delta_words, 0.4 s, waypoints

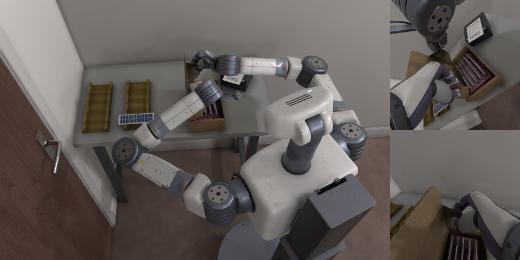R -49 1082 1029, -63 78 6, 0 -7 100, 0, tips 17 46 119, 23 60 123, 6 61 123, -10 42 56, -22 42 51. L -16 1083 850, -20 98 0, 2 0 -100, 0, tips 16 -36 124, 21 -50 124, 5 -49 124, -12 -49 120, -25 -51 109. Base. Camera 2049, -3 83 56, 100 4 0

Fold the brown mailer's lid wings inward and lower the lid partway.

R near 1 ccw 1t501507498i499490498m500492497r500501499l500500500 L left 1 down 1 away 5 ccw 4t501479492i499509496m500507496r501501500l496500500 B500500500
